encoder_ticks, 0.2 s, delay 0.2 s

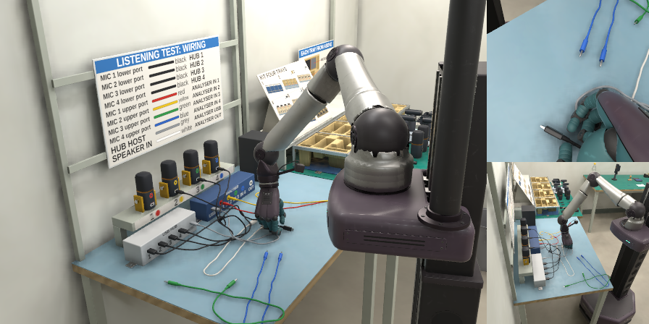R joints 73 74 37 91 -45 49 -98, 335 -295 6, -20 -35 -91, 6 93 -37, 7, tips 18 31 106, 18 62 108, 6 43 74, -10 40 66, -22 39 59. Torso joints 774. Base. Camera 62 1009 729, 26 -90 -35, -96 -27 -4
2878,2892,2472,3081,1537,2607,936,7,18,31,106,18,62,108,6,43,74,-10,40,66,-22,39,59,774,0,0,2048

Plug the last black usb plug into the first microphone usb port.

2878,2893,2470,3081,1536,2605,937,0,18,36,106,19,55,108,6,43,73,-10,41,66,-21,39,59,774,0,0,2048
